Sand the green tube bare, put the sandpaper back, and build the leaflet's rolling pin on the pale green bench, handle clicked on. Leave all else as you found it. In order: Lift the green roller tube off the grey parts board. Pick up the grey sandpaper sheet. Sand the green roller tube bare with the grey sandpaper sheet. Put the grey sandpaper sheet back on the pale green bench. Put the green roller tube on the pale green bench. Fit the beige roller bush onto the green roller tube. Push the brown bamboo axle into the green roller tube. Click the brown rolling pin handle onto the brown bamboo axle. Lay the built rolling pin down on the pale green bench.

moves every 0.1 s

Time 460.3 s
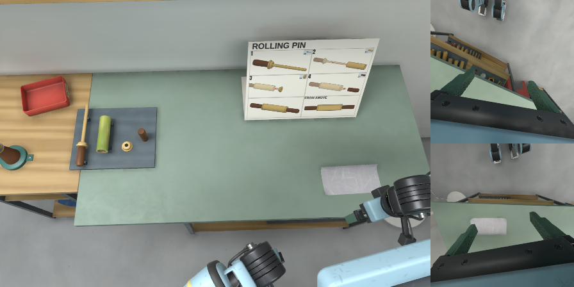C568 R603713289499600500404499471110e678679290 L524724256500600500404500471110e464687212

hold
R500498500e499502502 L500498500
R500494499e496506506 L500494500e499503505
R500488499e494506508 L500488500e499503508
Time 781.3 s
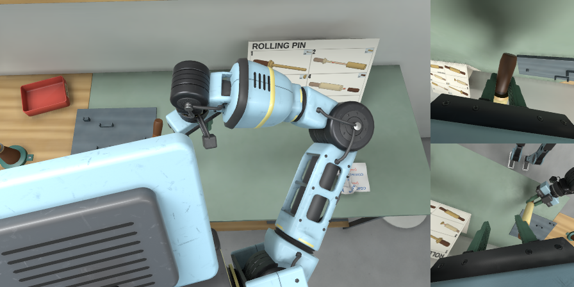C568 R493677331500600500420500440052e563644320 L450752324527559576406498535023e363726254

R549507509e540513481 L509512498483501506500
R538505508 L508512498484501506500
R525503505 L508512498483501507500
R512501502 L508512499483501507500
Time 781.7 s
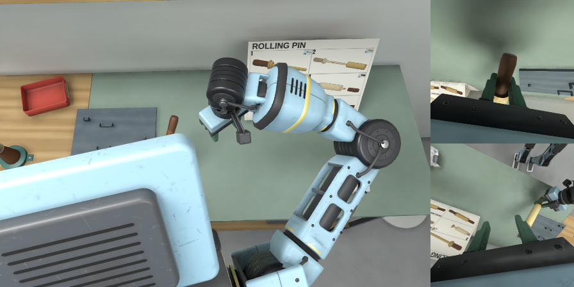C568 R508679334500600500420500440052e577648314 L454757323521579557407498537023e370722264

L508512499484500506500
R500500500 L508512498484500506500
L508511497484501506500
L509511497483501506500
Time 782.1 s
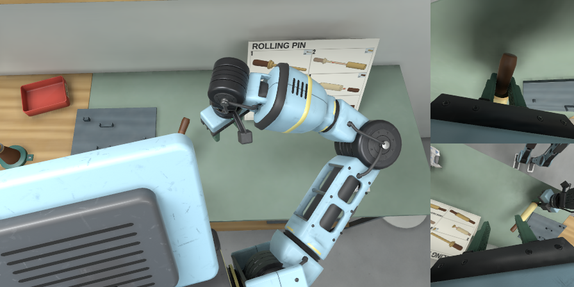C568 R508679334500600500420500440052e577649313 L457763322514592536408499538023e379720272

L508511498484501507500
L508511498484501507500
L508510497484501506500
L507509497486500505500
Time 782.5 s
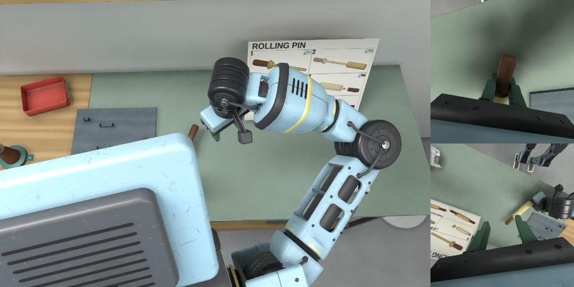C568 R508679334500600500420500440052e577649313 L461768322505599511408500539023e390717278

R500500500 L506508498489500504500
L504508498492501503500
L502506499495500502500
L501504499498500501500
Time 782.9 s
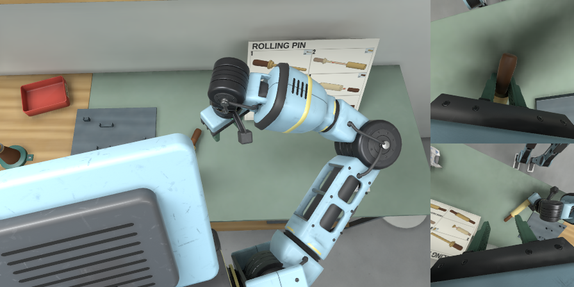C568 R508679334500600500420500440052e577649313 L462771321501600501408500539024e397716280

hold
hold
hold
L500500500499500500522
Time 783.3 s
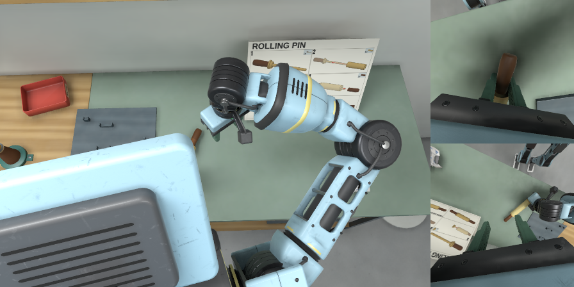C568 R508679334500600500420500440052e577649313 L462771321500600501408500540023e398717280

hold
hold
hold
L500496500e499496504
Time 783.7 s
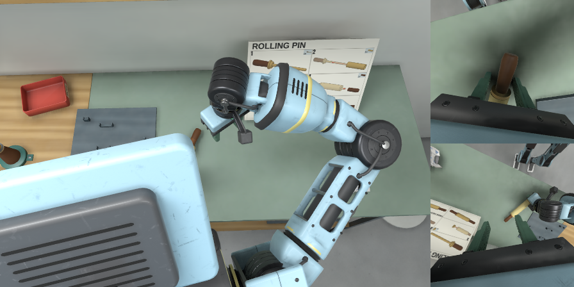C568 R508679334500600500420500440052e577649313 L462771321500600500408501539045e398717280

L500489500
L500478500
L500465500
L500458500
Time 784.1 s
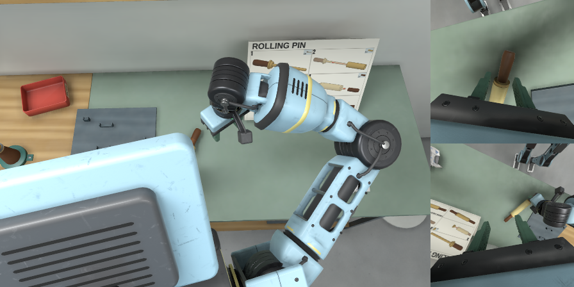C568 R508679334500600500420500440052e577649313 L462759321501600500408501539045e397713282

L500455501e496475514
L500461500e495472515
L499471500e496476511
L499485499e498485506
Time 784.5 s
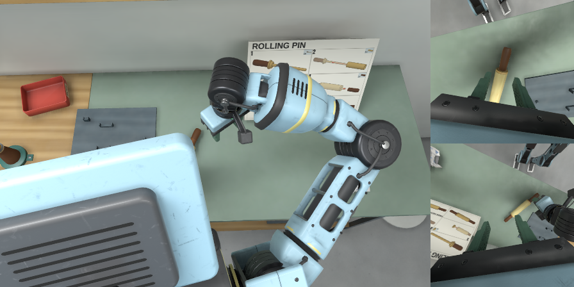C568 R508679334500600500420500440052e577649313 L462744321501600500408500539045e395703288

hold
hold
L500500500
hold
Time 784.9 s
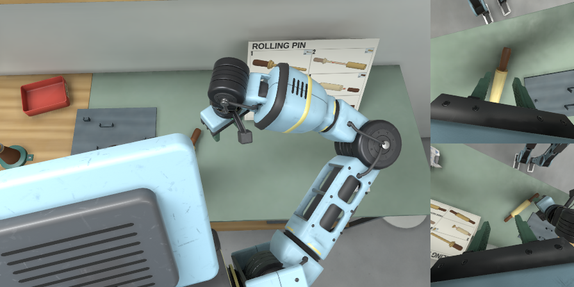C568 R508679334500600500420500440052e577649313 L462744321501600500408501539045e394701288

hold
hold
hold
hold
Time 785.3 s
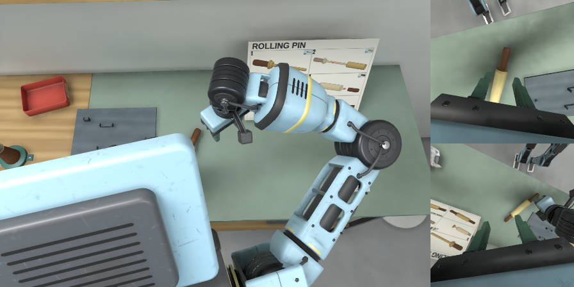C568 R508679334500600500420500440052e577649313 L462744321501600500408501539045e394701288

hold
hold
hold
hold
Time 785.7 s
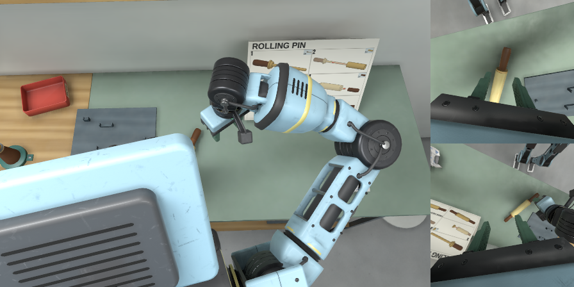C568 R508679334500600500420500440052e577649313 L462744321501600500408501539045e394701288

done
